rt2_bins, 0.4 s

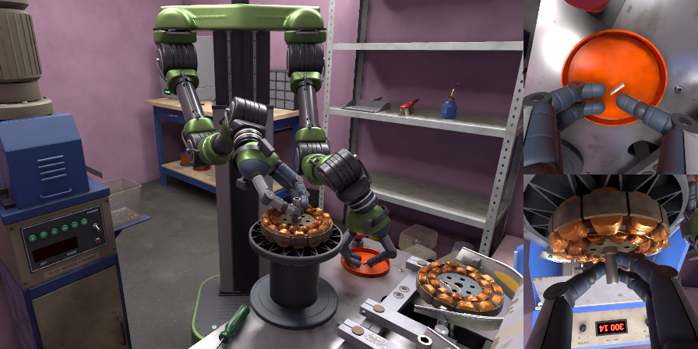R 796 115 202, 51 61 -61, -77 64 0, 7, tips 0 -13 145, 12 14 147, -12 9 146. L 693 291 5, 0 0 -100, 35 94 0, 11, tips 0 15 129, 12 -14 131, -12 -13 130. Camera 1413 36 480, -94 3 -33, 3 100 0

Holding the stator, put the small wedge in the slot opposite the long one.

0 128 128 128 128 128 128 255 128 128 128 128 128 128 128 128 128 128 128 131 128 128 127 223 128 128 128 128 128 128 128 128 128
